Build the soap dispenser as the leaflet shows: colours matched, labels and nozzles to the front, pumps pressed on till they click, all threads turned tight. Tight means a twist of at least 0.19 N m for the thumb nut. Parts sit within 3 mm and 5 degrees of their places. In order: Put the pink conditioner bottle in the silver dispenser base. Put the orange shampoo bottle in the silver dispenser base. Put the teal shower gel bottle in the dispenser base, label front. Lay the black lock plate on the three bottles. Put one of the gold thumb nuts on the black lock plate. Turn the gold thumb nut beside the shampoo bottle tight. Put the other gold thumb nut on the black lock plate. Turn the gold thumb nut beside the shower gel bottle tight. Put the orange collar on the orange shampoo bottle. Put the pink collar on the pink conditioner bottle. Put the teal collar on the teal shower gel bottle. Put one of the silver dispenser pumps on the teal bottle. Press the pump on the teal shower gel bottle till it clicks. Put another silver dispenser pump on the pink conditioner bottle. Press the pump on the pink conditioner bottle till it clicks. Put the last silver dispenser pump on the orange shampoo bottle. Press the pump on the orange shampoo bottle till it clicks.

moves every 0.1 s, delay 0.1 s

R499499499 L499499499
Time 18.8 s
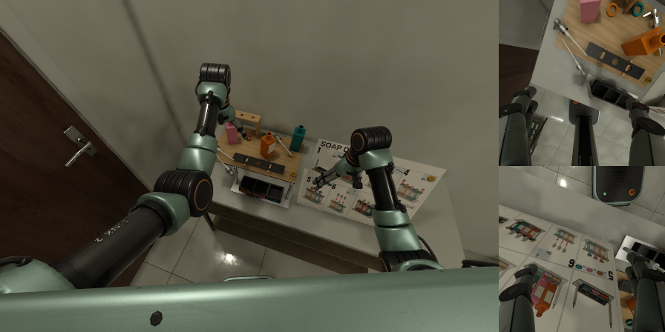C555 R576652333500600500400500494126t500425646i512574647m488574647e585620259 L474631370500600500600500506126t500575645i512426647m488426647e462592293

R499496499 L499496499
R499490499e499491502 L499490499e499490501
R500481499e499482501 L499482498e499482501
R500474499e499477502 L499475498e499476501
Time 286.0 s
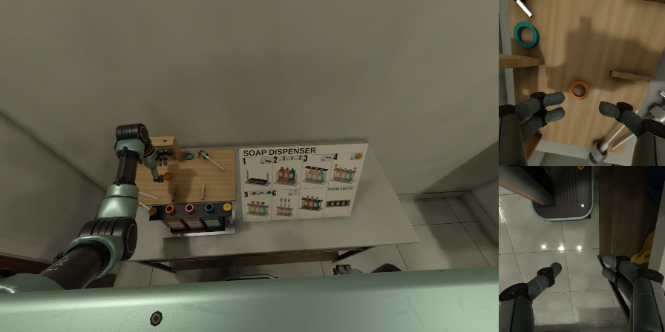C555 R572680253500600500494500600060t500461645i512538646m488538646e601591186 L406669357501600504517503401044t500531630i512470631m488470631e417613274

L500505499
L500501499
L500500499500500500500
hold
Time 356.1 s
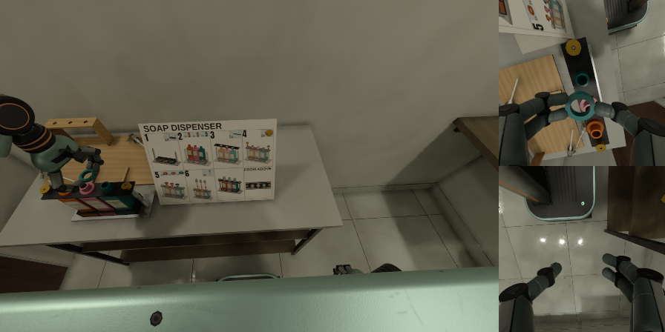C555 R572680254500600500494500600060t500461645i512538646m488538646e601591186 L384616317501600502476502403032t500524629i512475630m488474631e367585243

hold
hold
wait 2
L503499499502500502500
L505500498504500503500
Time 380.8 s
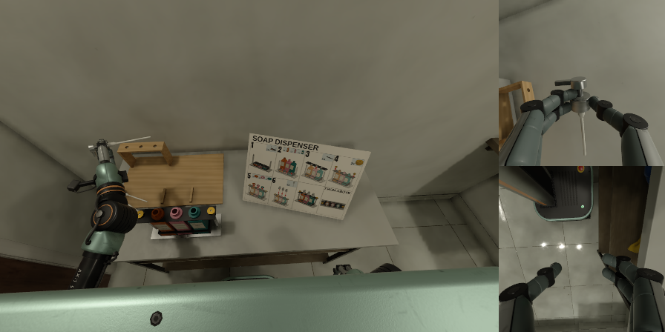C555 R572680254500600500494500600060t500461645i512538646m488538646e601591186 L390608337453496588536408515019t500518645i512485646m488478646e404617208

L515502490488512534500
L516502489489512535500
L516503489490512535500
L515503489492512534500
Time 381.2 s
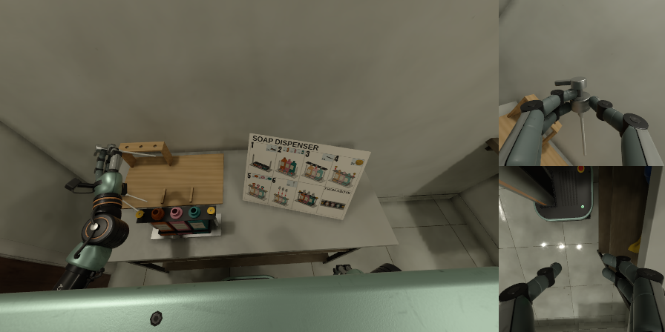C555 R572680254500600500494500600060t500461645i512538646m488538646e601591187 L396609334470493595576438520019t500518645i512485646m488478646e394608202

L516503490493512535500
L515502490494512534500
L514502491495511532500
L512501493497510525500i500503499m500519492
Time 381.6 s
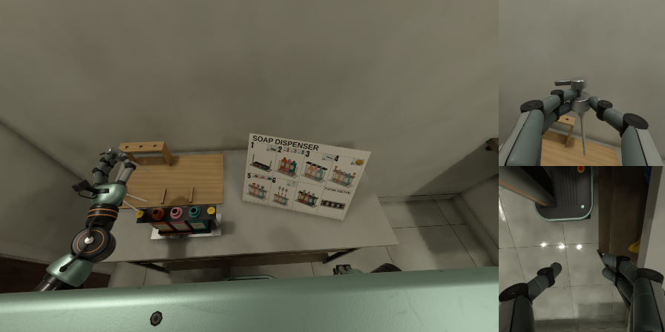C555 R572680254500600500494500600060t500461645i512538646m488538646e601591187 L403610330489494599598483509019t500518645i512485646m488478646e381595200

L508501495498506517500
L504500497499503509500
hold
hold
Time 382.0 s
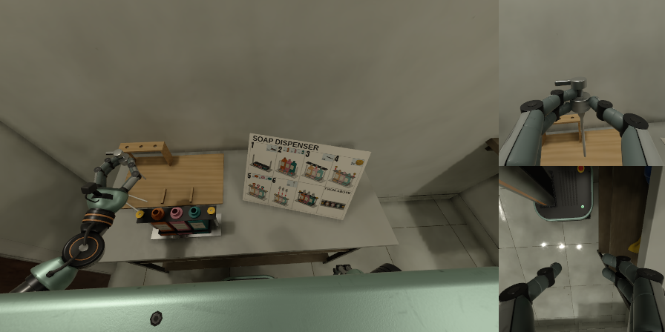C555 R572680254500600500494500600060t500461645i512538646m488538646e601591187 L407611327501497600599511500019t500518645i512485646m488478646e373585203

hold
B497495500
B490485500
B482472500
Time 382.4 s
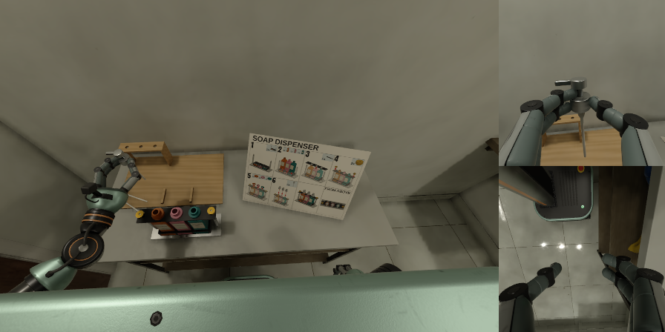C555 R572680254500600500494500600060t500461645i512538646m488538646e602591186 L407611327501497600599511499019t500518645i512485646m488478646e373585202

B475460500
B470451500
B467446500
B466445500
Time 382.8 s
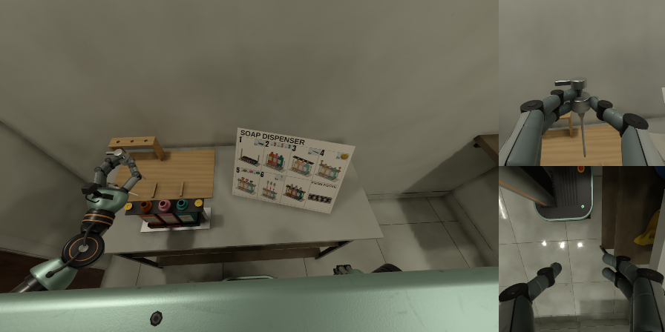C555 R573680253501600500494500600060t500461645i512538646m488538646e603590187 L408611327501497600599511499019t500518645i512485646m488478646e374585202

B468449500
B473457500
B479466500
B486478500
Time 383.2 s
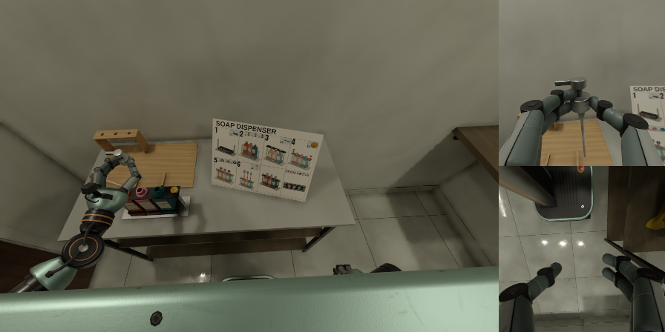C555 R571680254500600500494499600060t500461645i512538646m488538646e600591188 L406611327501497600599511500019t500518645i512485646m488478646e371585204

hold
hold
hold
hold
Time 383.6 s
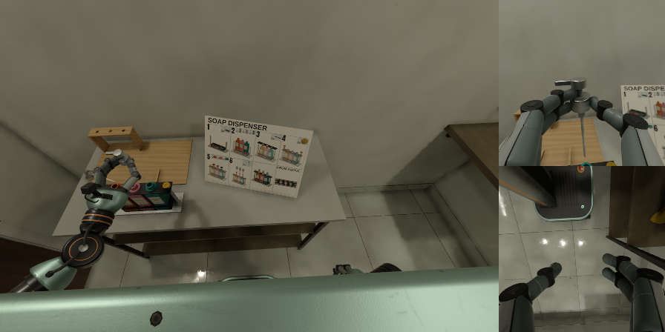C555 R571680254500600500494500600060t500461645i512538646m488538646e599591187 L406611327501497600599511500019t500518645i512485646m488478646e371585204

hold
hold
hold
hold
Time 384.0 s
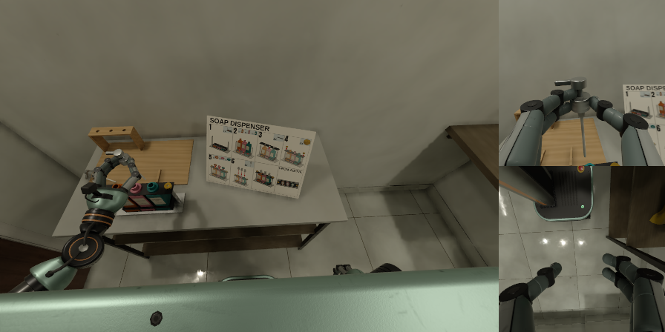C555 R572680254500600500494500600060t500461645i512538646m488538646e601591187 L407611327501497600599511499019t500518645i512485646m488478646e373585203

hold
L499500501
hold
L502503501498500500500
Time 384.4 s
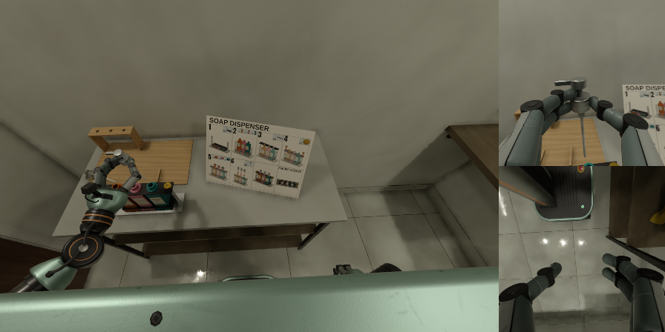C555 R572680254500600500494500600060t500461645i512538646m488538646e601591187 L407611327501497600599511500019t500518645i512485646m488478646e373585203

L504508502496500499500
L504509502495500498500
hold
hold
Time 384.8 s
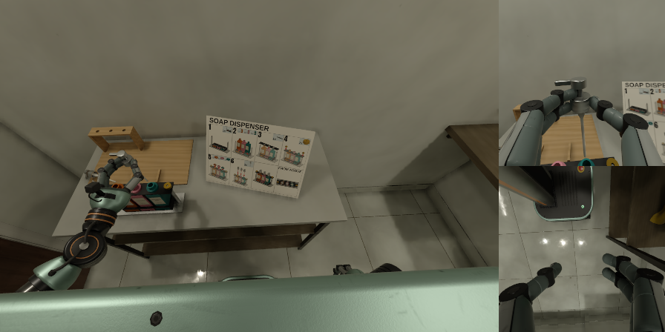C555 R572680254500600500494500600060t500461645i512538646m488538646e601591187 L408614328501501600600510499019t500518645i512485646m488478646e375588202

hold
hold
L502503499501500501500
L502506499501500502500
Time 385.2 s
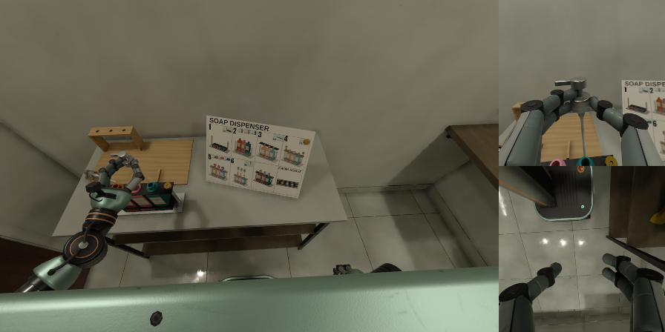C555 R572680254500600500494500600060t500461645i512538646m488538646e601591187 L408614328501502600600509499019t500518645i512485646m488478646e375588202

L502507499501500502500
L502506500
L501503500
hold
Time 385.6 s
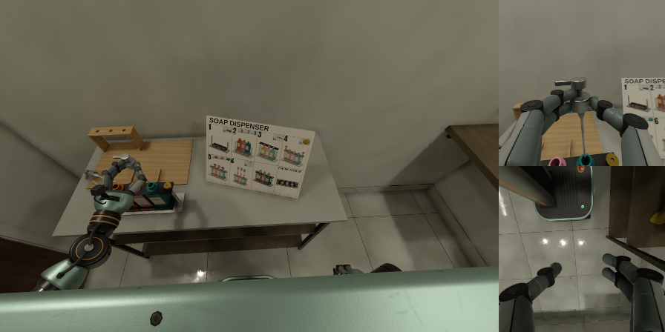C555 R572680254500600500494500600060t500461645i512538646m488538646e601591187 L409617328501501600599511499019t500518645i512485646m488478646e381594198

hold
L500501500
L500503500500500501500
L500504500
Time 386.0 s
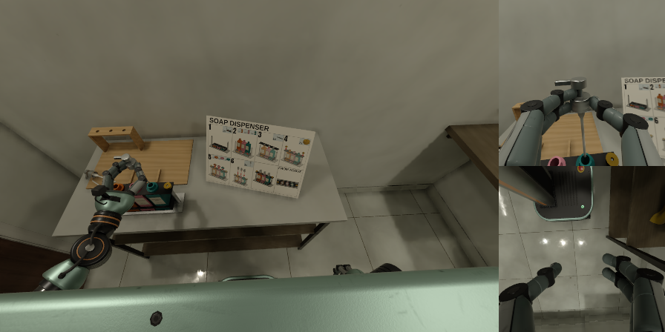C555 R572680254500600500494500600060t500461645i512538646m488538646e601591187 L409617328501501600599511499019t500518645i512485646m488478646e381594198

L500505500
L500506500
L500506500
L500505499
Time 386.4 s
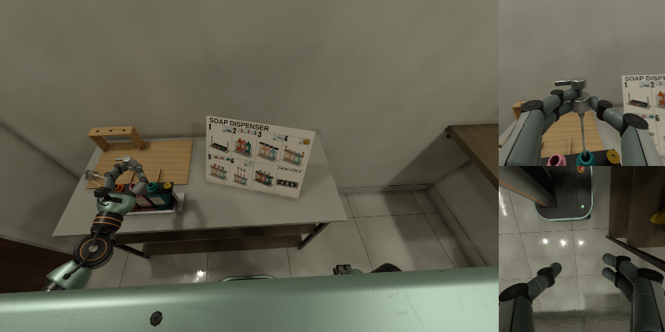C555 R572680254500600500494500600060t500461645i512538646m488538646e601591187 L409619328501501600599512499019t500518645i512485646m488478646e384597197

hold
L500501500
hold
hold
L500503500
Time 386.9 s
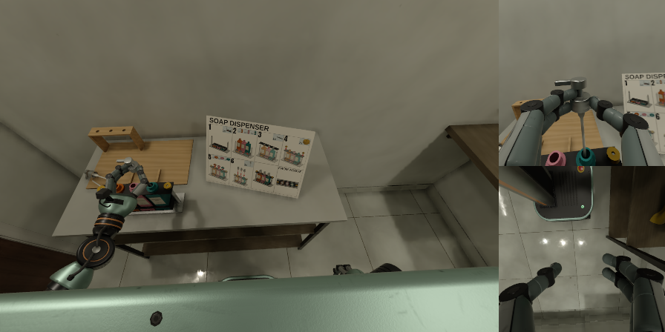C555 R572680254500600500494500600060t500461645i512538646m488538646e601591187 L408621327501501600599512499019t500518645i512485646m488478646e385598197

L500508500
L500516500
L501523500
L501529500
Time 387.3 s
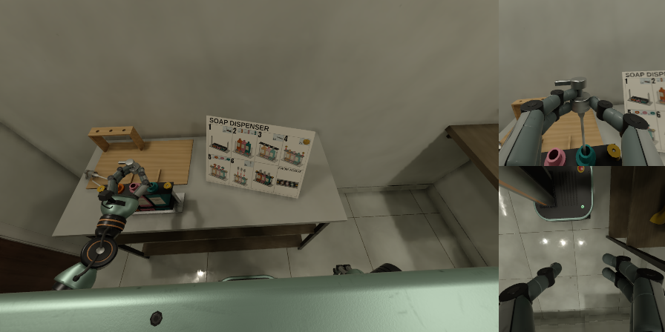C555 R572680254500600500494500600060t500461645i512538646m488538646e601591187 L408625328501501600599512499019t500518645i512485646m488478646e389601196

L500531500
L500531500
L500529500500501499500
L501522500
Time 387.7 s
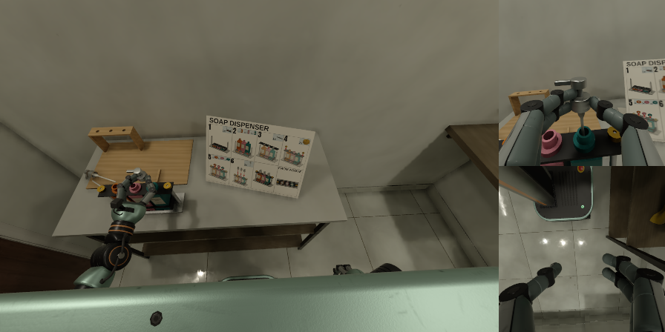C555 R572680254500600500494500600060t500461645i512538646m488538646e601591187 L408637328501501600599512499020t500518645i512485646m488478646e400609195

L501513500
L501506500499500500500
L500502500
hold
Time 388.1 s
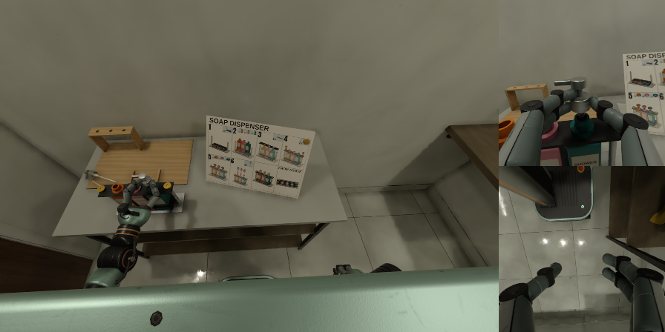C555 R572680254500600500494500600060t500461645i512538646m488538646e601591187 L409643328501501600599511499020t500519645i512485646m488478646e405612196

hold
hold
L500502500498500500500
L500504500497500501500
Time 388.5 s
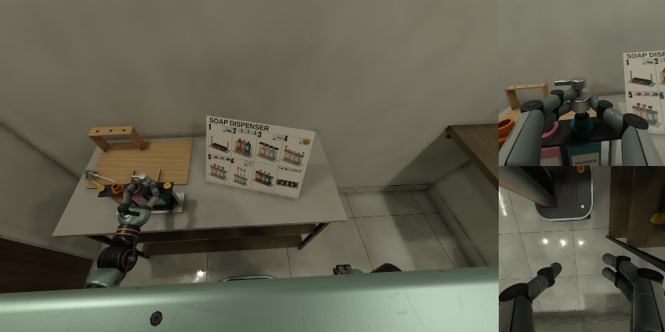C555 R572680254500600500494500600060t500461645i512538646m488538646e601591187 L409644328501501600599511499020t500519645i512485646m488478646e405612196

L500506500
L500506500
L500504500t500486495i500502500
hold
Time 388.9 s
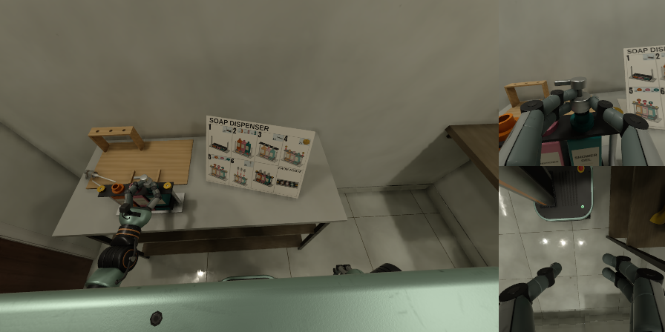C555 R572680254500600500494500600060t500461645i512538646m488538646e601591187 L409646328501504600599512498020t500519645i512485646m488478646e405613196

hold
hold
L500500500
L500502500499500499500
L500504500
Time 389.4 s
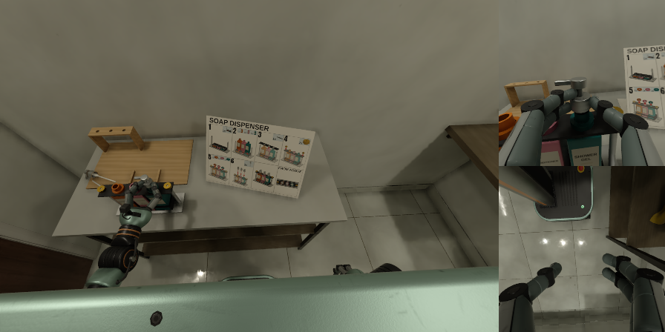C555 R572680254500600500494500600060t500461645i512538646m488538646e601591187 L409646328501504600599512498020t500519645i512485646m488478646e405613196

L500505500
L500505500
L500505500
L500505501
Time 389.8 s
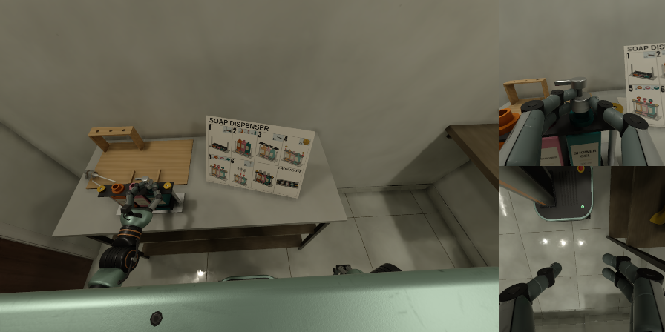C555 R572680254500600500494500600060t500461645i512538646m488538646e601591187 L409648327501505600599511498020t500519645i512485646m488478646e406613197

L500505501
L500505500
L500505499
L500504500
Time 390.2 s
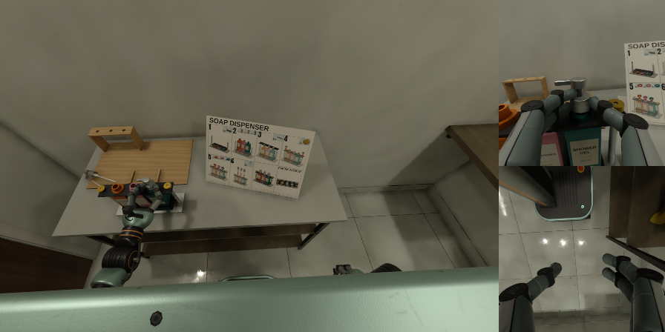C555 R572680254500600500494500600060t500461645i512538646m488538646e601591187 L409651328501505600599511498020t500519645i512485646m488478646e408614197

L500503500
L500499500
hold
hold
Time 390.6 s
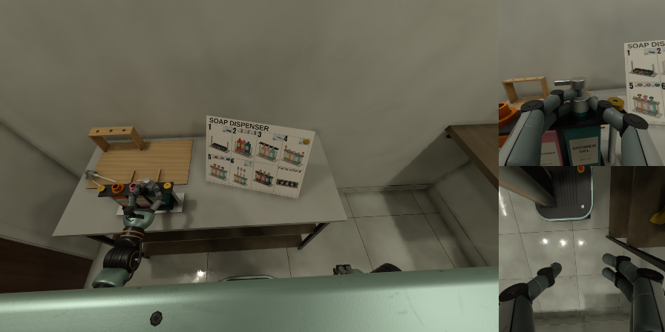C555 R572680254500600500494500600060t500461645i512538646m488538646e601591187 L409651328501504600599511498020t500519645i512485646m488478646e408615198

L500500500
hold
hold
Lt500491497m500513496
Lt500498499i500501500m500503499
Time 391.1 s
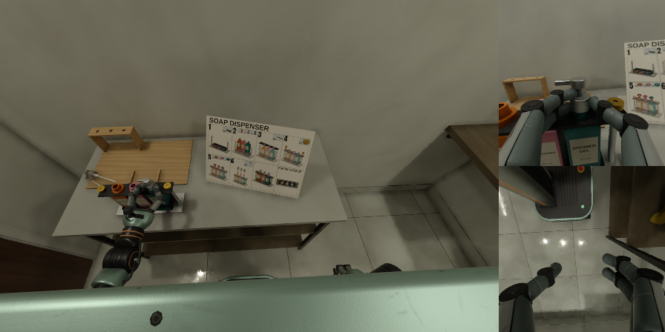C555 R572680254500600500494500600060t500461645i512538646m488538646e601591187 L409651328501505600599511498020t500519645i512485646m488478646e408615198

Lt500501500i500499500m500499500
Lt500502500i500497500m500498500
Lt500503500i500496500m500497500
Lt500505500i500492500m500495500
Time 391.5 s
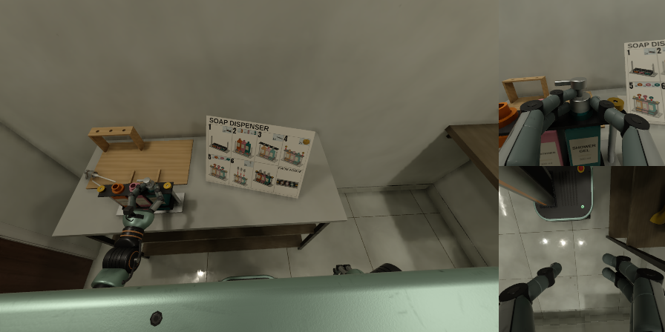C555 R572680254500600500494500600060t500461645i512538646m488538646e601591187 L409651328501505600599511498024t500521645i512484646m488476646e408615197

Lt500511500i500483500m500488500
Li500482500
Li500488500m500495500
Li500498500m500502500
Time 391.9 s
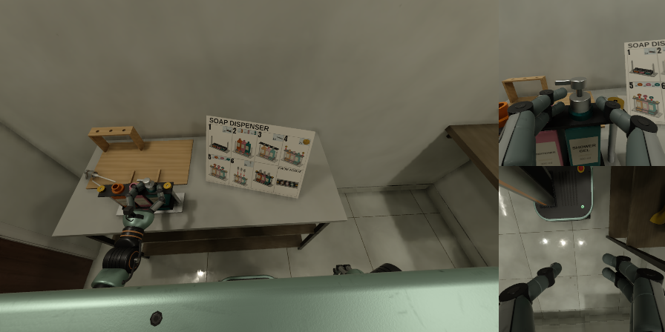C555 R572680254500600500494500600060t500461645i512538646m488538646e601591187 L409651328501505600599511498047t500531645i512468647m488466646e408615197

L500499499t500504500i500499500m500501500
L500498496
L500497490i500499500m500499500
L500495482
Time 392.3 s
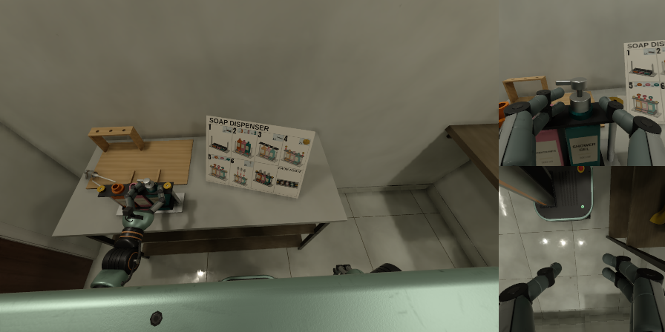C555 R572680254500600500494500600060t500461645i512538646m488538646e601591187 L409651326501505600599511498051t500534645i512466647m488467646e408614197

L499494476
L499493473
L499493475
L500495481
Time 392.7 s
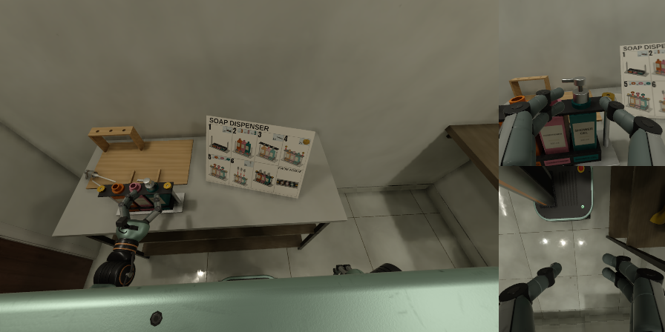C555 R572680254500600500494500600060t500461645i512538646m488538646e601591187 L409648317501505600599511498052t500535645i512466647m488467646e404608190

L500497489
hold
hold
hold
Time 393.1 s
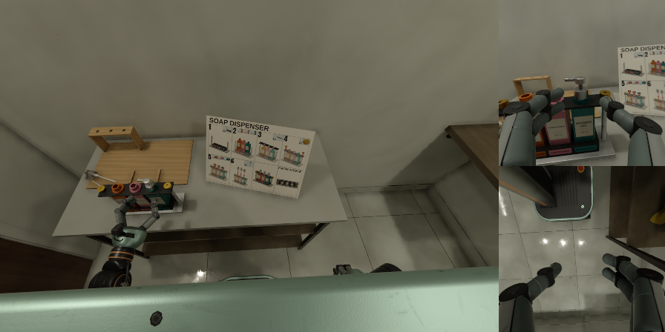C555 R572680254500600500494500600060t500461645i512538646m488538646e601591187 L409647313501505600599511498052t500535645i512466647m488467646e402604186

hold
L500499500
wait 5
L500500501
hold
hold
L497496502502497497500t500498500i500502500m500501500
L493491504506494493500t500495500i500505500m500505500
L486483507511489486500
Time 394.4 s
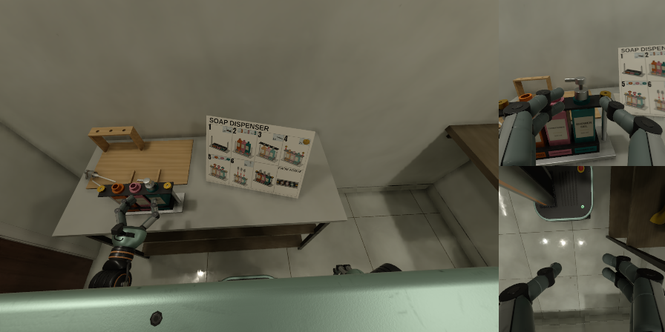C555 R572680254500600500494500600060t500461645i512538646m488538646e601591187 L408647313500504600599510500051t500535645i512466647m488467646e402604187

L481477509515485480500t500499500i500501500m500501500
L477474510516482475500t500495499i500504499m500503499
L476473510516480473500t500498500i500502500m500502500
L475476509514478472500t500494499i500505499m500505499
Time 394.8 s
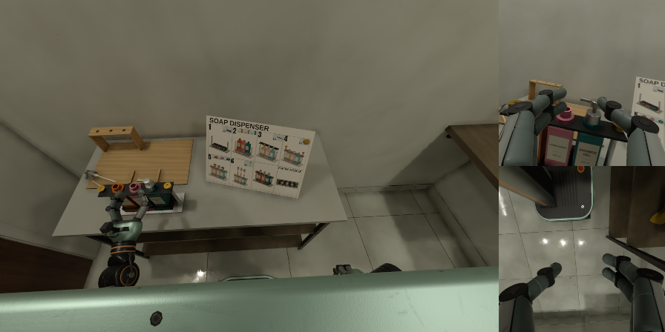C555 R572680254500600500494500600060t500461645i512538646m488538646e601591187 L400638316480488597597483518044t500531645i512470646m488470646e408609189

L476481507510477472500t500489497i500509498m500509498
L476486505506477470500t500501500i500500501m500500501
L479490503503479469500t500504501i500497501
L484495502498482470500
